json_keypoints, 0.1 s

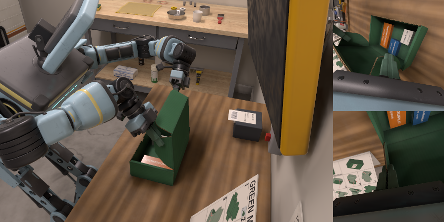R 589 -113 189, 65 -4 -76, 7 100 0, 2. L 569 118 176, -1 -70 -72, 1 72 -70, 0. Base. Camera 773 -745 803, -21 77 -60, 96 28 3
{"right": {"points": [510.8, -107.6, 280.5, 587.8, -123.6, 189.3, 589.3, -101.8, 189.3]}, "left": {"points": [570.2, 201.8, 261.6, 568.7, 125.2, 168.7, 568.5, 110.8, 182.7]}, "base": [0.0, 0.0, 0.000]}

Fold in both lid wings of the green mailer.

{"right": {"points": [491.3, -106.5, 265.5, 577.0, -122.6, 182.4, 578.5, -102.2, 182.5]}, "left": {"points": [560.3, 200.1, 254.6, 559.5, 123.4, 161.7, 559.4, 109.1, 175.7]}, "base": [0.2, 0.0, 0.000]}
